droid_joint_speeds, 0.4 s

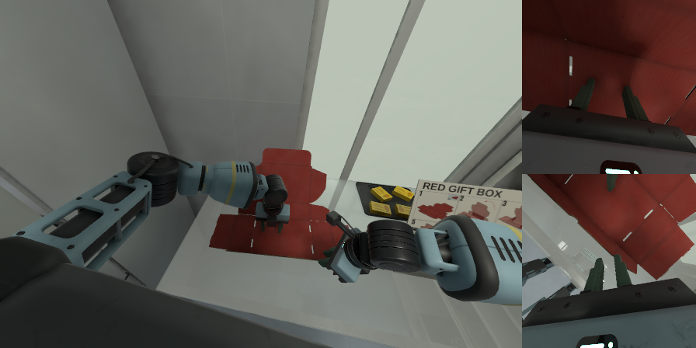R joints 94 44 -102 129 61 -62 27, 367 -101 109, 23 31 -92, 89 -45 7, 20. L joints 92 17 -107 80 83 -69 73, 482 71 15, 0 0 -100, 13 -99 0, 51. Torso joints 501. Base. Head 14 40. Camera 116 21 595, 74 18 -65, 24 -97 0

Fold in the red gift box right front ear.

[-0.23, 0.37, 0.14, 0.13, -0.02, 0.03, 0.82, 0.92, 0.00, 0.00, 0.00, 0.00, 0.00, 0.00, 0.00, 0.53, 0.000, 0.000, 0.000, 0.000, 0.00, 0.00]
